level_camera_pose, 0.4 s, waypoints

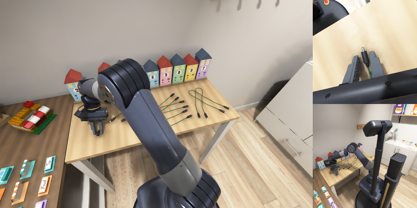R -282 585 348, 2 90 -43, -100 -1 -7, 22. Base. Head -16 48. Camera 600, 0 74 67, 100 0 0
R430646337502590457400499493022 B500500500 E500500

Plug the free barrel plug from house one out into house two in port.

R430646337502591458400500494002 E503500
